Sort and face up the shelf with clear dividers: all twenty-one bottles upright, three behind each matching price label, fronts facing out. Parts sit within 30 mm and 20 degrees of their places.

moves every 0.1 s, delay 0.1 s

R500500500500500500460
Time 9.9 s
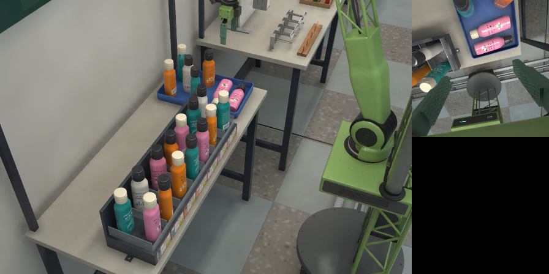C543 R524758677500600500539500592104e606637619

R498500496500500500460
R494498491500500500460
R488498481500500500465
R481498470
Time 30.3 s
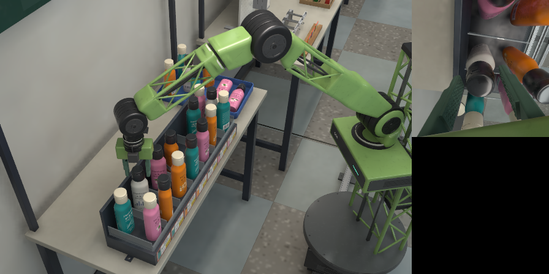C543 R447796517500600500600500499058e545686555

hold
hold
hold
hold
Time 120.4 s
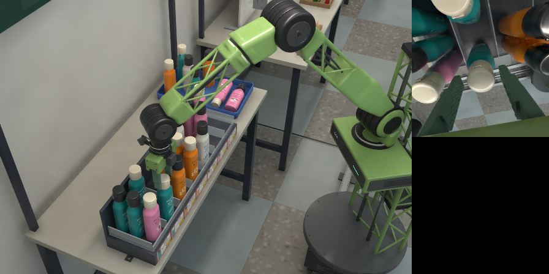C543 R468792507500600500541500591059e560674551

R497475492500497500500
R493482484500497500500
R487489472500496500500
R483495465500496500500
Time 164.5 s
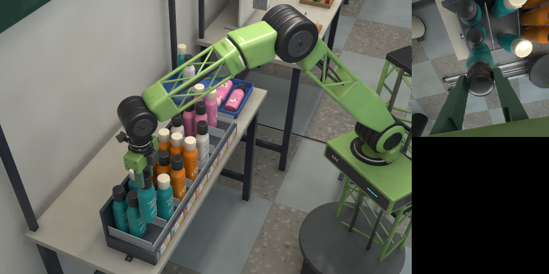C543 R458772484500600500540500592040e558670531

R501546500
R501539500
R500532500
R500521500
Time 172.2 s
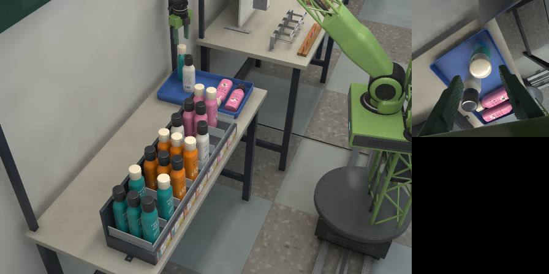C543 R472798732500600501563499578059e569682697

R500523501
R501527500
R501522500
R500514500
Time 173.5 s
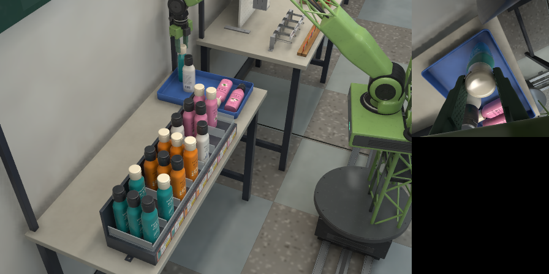C543 R472810732500600500564499577041e565687699

hold
hold
R500492500
R500482500
R500465500
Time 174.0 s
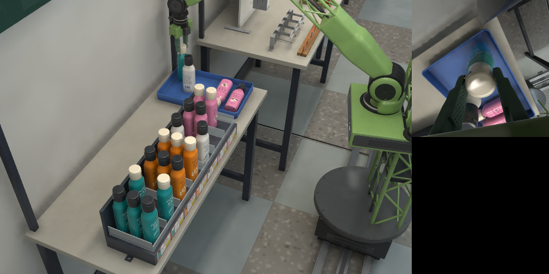C543 R472809732501600500564499577040e565686699

R500452500
R501443499
R502443499500499501500
R503445499500496501500
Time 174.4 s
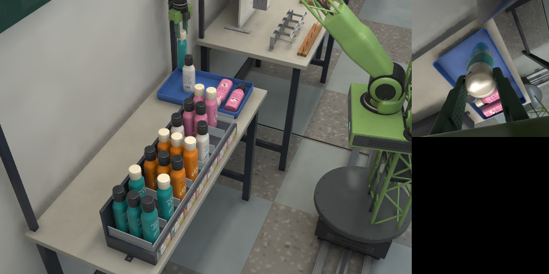C543 R472788732501600500564499577040e571679697

R506448498500491500500
R512457494500479500500
R517467492500466500500
R518472492500461500500
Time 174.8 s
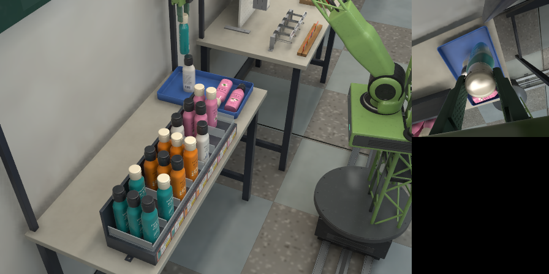C543 R476768730500600500544500590040e579671694

R515475493500460500500
R513477494500460500500
R509476496500460500500
R505476498500460500500
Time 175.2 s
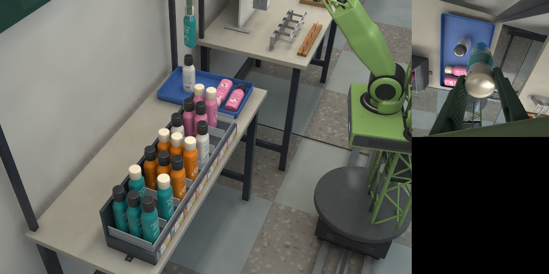C543 R483757728500600500485500599040e587663691

R500477500500459500500
R498476501500459500500
R495477503500460500500
R494478503500460500500
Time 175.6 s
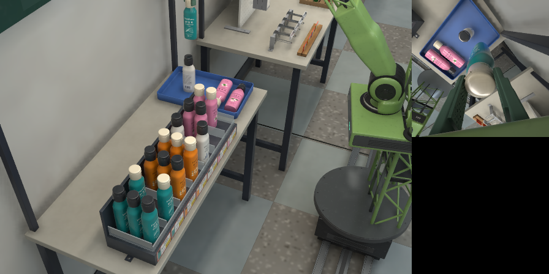C543 R482746728500600500426500567040e590661690

R498484502500463501500
R504490500500467501500
R509495498500476500500
R510498496500487500500
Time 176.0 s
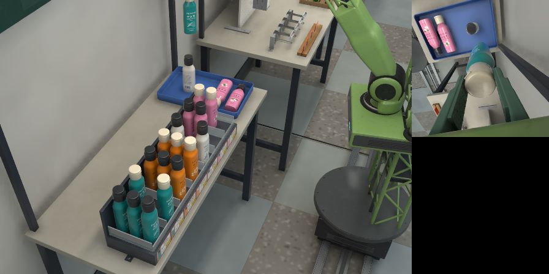C543 R483742728499600500404499529040e591661690

R508499497
R504499499500499500500
hold
hold
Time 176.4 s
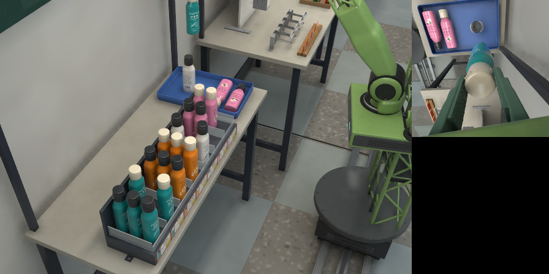C543 R485742727500600500402500521040e593659689

hold
hold
B500501502
B501504508
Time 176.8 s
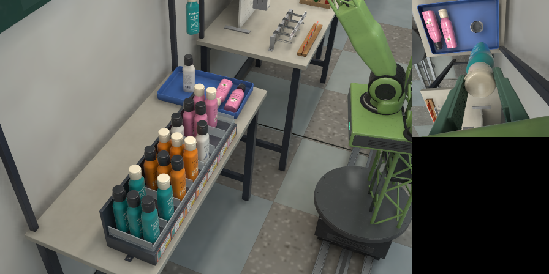C543 R485742727500600500402500521040e593659689

R500498499 B502509519
B503515532
B505520544
B507525554
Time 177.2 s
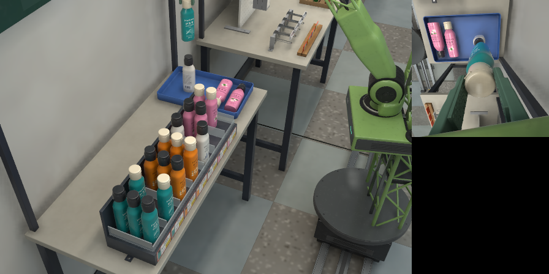C543 R479742707500600500401500515040e590659680

B509529562
B512531569
B514533574
B516534576
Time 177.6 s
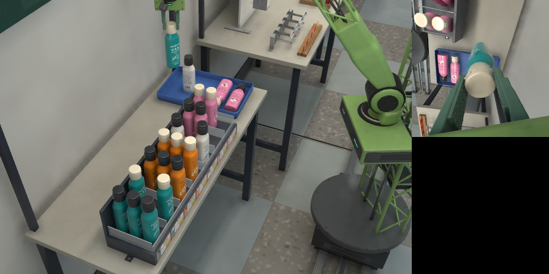C543 R465742643500600500400500493040e579659637

B519533577
B520531576
B520529573
B521525568
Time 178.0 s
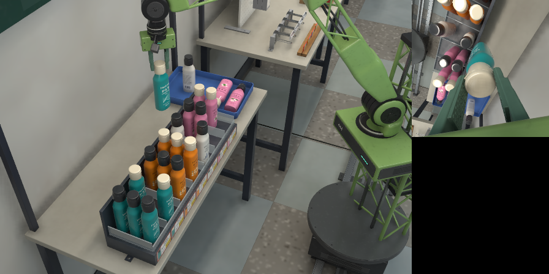C543 R463742575500600500405500470040e575659596

B520521561
B517517551
B514513541
B510509530
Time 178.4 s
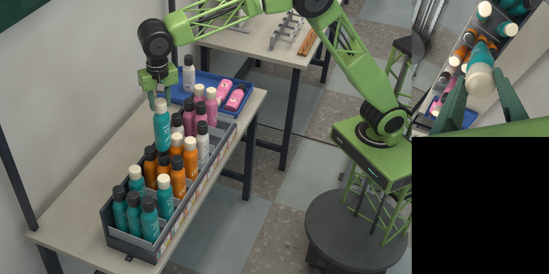C543 R468742529500600500411500455040e576659568

B506505518
hold
hold
hold
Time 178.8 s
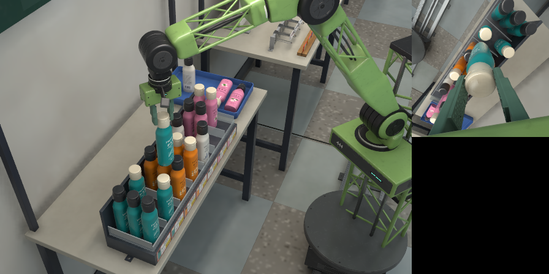C543 R470742521500600500412500452040e576659562

hold
hold
hold
R494497497
R487496492
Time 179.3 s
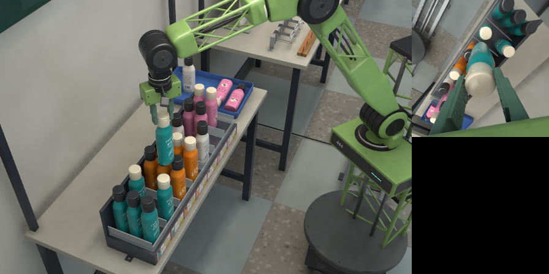C543 R470742521500600499412500452040e576659563

R478500486
R473506482
R474520484
R482535489
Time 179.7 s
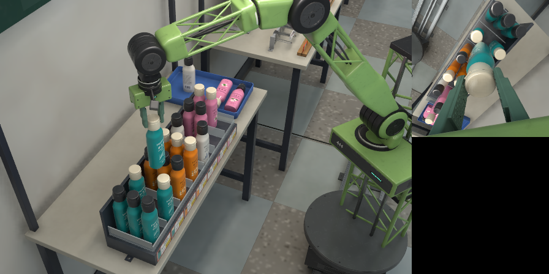C543 R460743515500600500412500452040e565668557

R491546494
R497551498
R500553500500499500500
R501553500
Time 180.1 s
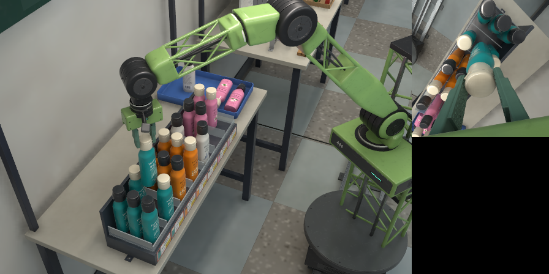C543 R456761512500600499412499452040e561673555

R501552500
R501551500
R501543500
R501534500
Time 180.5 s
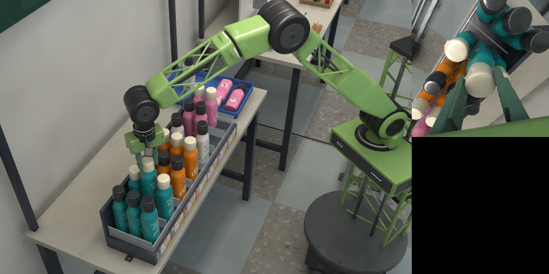C543 R456787512500600499412499452040e555679553

R500523500
R500513500
R501505500
hold
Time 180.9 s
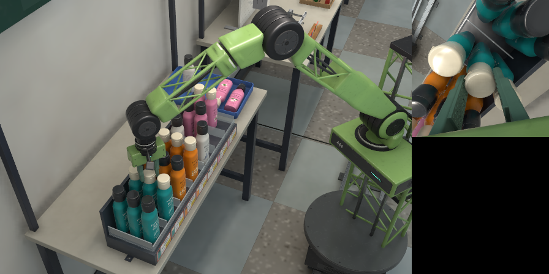C543 R456796512500600499412499452040e553682552

R500499501
hold
R500499500
hold
